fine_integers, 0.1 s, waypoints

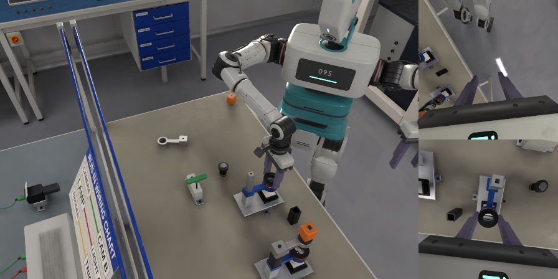R 502 -73 116, 0 0 -100, -72 -70 0, 56. L 421 310 290, 0 0 -100, -44 90 0, 60. Base. Camera 1303 -6 1135, -64 -25 -73, -37 93 1
50247,-7340,11556,28951,-12187,-40,5622,42063,30957,28974,7055,-30604,47,6018,0,0,0

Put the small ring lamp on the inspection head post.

50231,-7348,10993,28976,-12070,48,4624,42063,30959,28974,6848,-30667,-68,6018,5,3,7
